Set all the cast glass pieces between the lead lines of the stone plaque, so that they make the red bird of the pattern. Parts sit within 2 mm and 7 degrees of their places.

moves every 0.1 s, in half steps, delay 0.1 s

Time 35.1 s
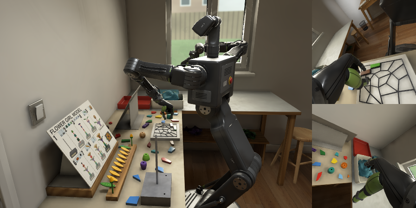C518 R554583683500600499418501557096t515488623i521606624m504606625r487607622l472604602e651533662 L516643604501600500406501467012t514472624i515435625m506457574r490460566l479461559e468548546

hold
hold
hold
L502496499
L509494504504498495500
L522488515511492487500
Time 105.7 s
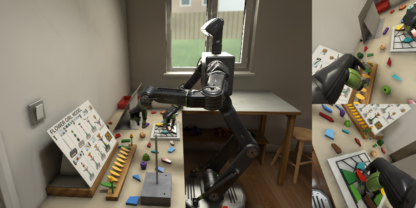C518 R518658595500600501411500454009t516530625i515564625m507544566r490542559l478541553e550621684 L476621527500600500560500420018t515476624i515430625m507456574r491460566l479461559e559573483

Rt500502500i500498500
Rt500499500i500501500
Rt500497500i500503500
Rt500496500i500504500
Rt500496500i500503500
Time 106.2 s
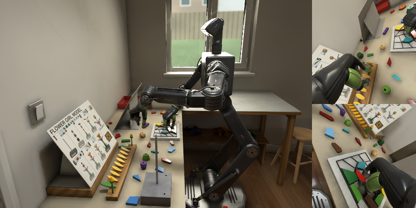C518 R518659595500600501411500454012t516528625i515566626m507544566r490542559l478541553e551621684 L476621527500600500560500420018t515476624i515430625m507456574r491460566l479461559e559573483

Rt500498500i500501500m500500502r500500502l500499502
Rm500498504r500500503l501498503
Rm500498504r500500504l500499502
Rm500499503l500500502
Rm500500502r500500502l500500502
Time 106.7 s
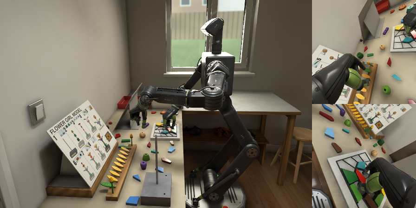C518 R518659595500600501411500454015t516525625i515568626m507542570r490541562l478539556e551621684 L476621527500600500560500420018t515476624i515430625m507456574r491460566l479461559e559573483

Rr500500502
Rm500501502l501500502
hold
R502490502r500499501
R502478502m499501501
R500462508500498500500m499501501r500499501l500499501
R496454520500494500500
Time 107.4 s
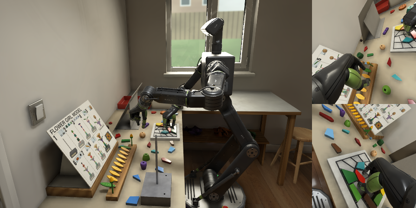C518 R518657595500600501411500454015t516525625i515568626m507543573r490541565l479540559e550620684 L476621527500600500560500420018t515476624i515430625m507456574r491460566l479461559e559573483

R489460546500486500500
R483472568498478500500e491458582
R479484586498472500500
R477492590498470500500
R481496574498476500500
